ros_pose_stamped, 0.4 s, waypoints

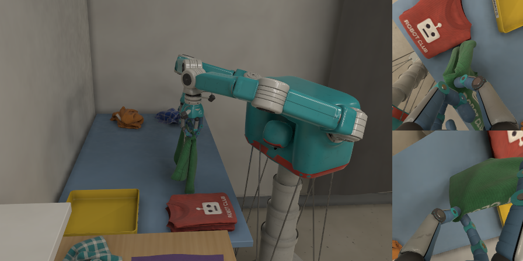R 394 -201 281, 2 0 -100, 100 0 2, 1, tips 0 -2 123, 98 0 106, 0 12 124, -98 0 106. L 456 -57 281, 1 0 -100, 100 0 1, 3, tips 0 2 119, -17 0 79, 0 -15 126, -99 0 106. Base. Camera 990 983 786, -43 -82 -38, -89 45 4
right_pose: {position: {x: 0.3937, y: -0.2006, z: 0.2811}, orientation: {x: 0.707, y: 0.707, z: 0.006, w: 0.007}}
right_gripper: {position: 0.0014}
right_thumb: {thumb_x: 0.0000, thumb_y: -0.0024, thumb_z: 0.1227}
right_index: {index_x: 0.0979, index_y: 0.0000, index_z: 0.1065}
right_middle: {middle_x: 0.0000, middle_y: 0.0124, middle_z: 0.1243}
right_ring: {ring_x: -0.0980, ring_y: 0.0000, ring_z: 0.1064}
left_pose: {position: {x: 0.4564, y: -0.0574, z: 0.2814}, orientation: {x: 0.706, y: 0.708, z: 0.005, w: 0.005}}
left_gripper: {position: 0.0032}
left_thumb: {thumb_x: 0.0000, thumb_y: 0.0019, thumb_z: 0.1191}
left_index: {index_x: -0.0172, index_y: 0.0000, index_z: 0.0795}
left_middle: {middle_x: 0.0000, middle_y: -0.0146, middle_z: 0.1264}
left_ring: {ring_x: -0.0986, ring_y: 0.0000, ring_z: 0.1059}
base: {forward: 0.0000, left: 0.0000, turn_left: 0.000}

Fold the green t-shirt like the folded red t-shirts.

right_pose: {position: {x: 0.4250, y: -0.1727, z: 0.2867}, orientation: {x: 0.701, y: 0.712, z: 0.012, w: 0.021}}
right_gripper: {position: 0.0000}
right_thumb: {thumb_x: 0.0000, thumb_y: 0.0072, thumb_z: 0.1167}
right_index: {index_x: 0.0979, index_y: 0.0000, index_z: 0.1064}
right_middle: {middle_x: 0.0000, middle_y: 0.0024, middle_z: 0.1197}
right_ring: {ring_x: -0.0978, ring_y: 0.0000, ring_z: 0.1064}
left_pose: {position: {x: 0.4865, y: -0.0297, z: 0.2869}, orientation: {x: 0.700, y: 0.714, z: 0.012, w: 0.020}}
left_gripper: {position: 0.0000}
left_thumb: {thumb_x: 0.0000, thumb_y: 0.0001, thumb_z: 0.1174}
left_index: {index_x: -0.0173, index_y: 0.0000, index_z: 0.0801}
left_middle: {middle_x: 0.0000, middle_y: -0.0093, middle_z: 0.1244}
left_ring: {ring_x: -0.0984, ring_y: 0.0000, ring_z: 0.1058}
base: {forward: -0.0001, left: 0.0000, turn_left: 0.000}
